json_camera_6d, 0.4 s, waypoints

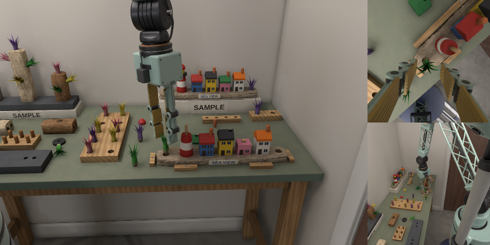R -57 31 892, 7 92 39, 66 25 -71, 54. Base. Camera 544, -1 -89 -46
{"arm": {"position": [-0.057, 0.031, 0.892], "rotation": [0.752, -0.307, 0.584, 0.656, 0.252, -0.712], "gripper": 0.054}, "base": [0.000, 0.000, 0.000]}

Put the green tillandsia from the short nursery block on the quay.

{"arm": {"position": [-0.056, 0.033, 0.893], "rotation": [0.753, -0.303, 0.584, 0.654, 0.249, -0.715], "gripper": 0.052}, "base": [0.000, 0.000, 0.000]}
